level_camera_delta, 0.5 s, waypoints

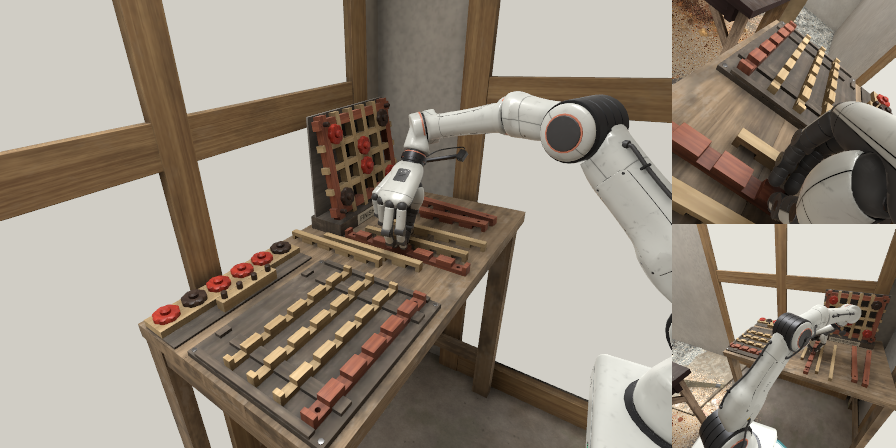R 150 483 886, 0 100 -1, -61 -1 -79, 7, tips 22 63 174, 33 90 177, 9 92 177, -14 58 88, -30 57 80. Base. Camera 524, -2 44 90, 100 6 0

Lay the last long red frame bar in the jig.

R501477502501500499493t501509497i500496500m500493498r500500497l500501498 B500500500
